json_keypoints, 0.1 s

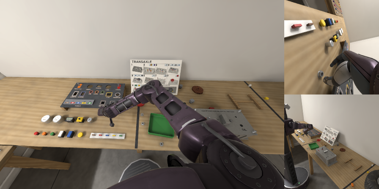R 528 102 54, 42 -17 -89, 37 93 0, 20, tips 12 16 105, 13 62 105, 5 36 62, -8 34 55, -18 33 50. Base. Head -20 50. Camera 124 -28 672, 60 -22 -77, -34 -94 0
{"arm": {"points": [477.1, 122.4, 160.5, 520.6, 83.4, 53.8, 535.5, 120.9, 53.8], "thumb": [12.3, 16.4, 104.6], "index": [12.7, 62.0, 105.2], "middle": [5.3, 36.5, 62.2], "ring": [-8.2, 33.7, 55.3], "little": [-18.1, 32.7, 50.0]}, "base": [0.0, 0.0, 0.000], "head": [-0.349, 0.873]}

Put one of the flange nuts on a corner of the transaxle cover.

{"arm": {"points": [479.9, 121.0, 153.1, 523.4, 82.0, 46.4, 538.3, 119.6, 46.3], "thumb": [12.7, 16.6, 104.5], "index": [12.8, 61.7, 105.5], "middle": [5.3, 36.5, 62.1], "ring": [-8.2, 33.7, 55.4], "little": [-17.9, 32.7, 50.1]}, "base": [-0.2, -0.1, 0.000]}
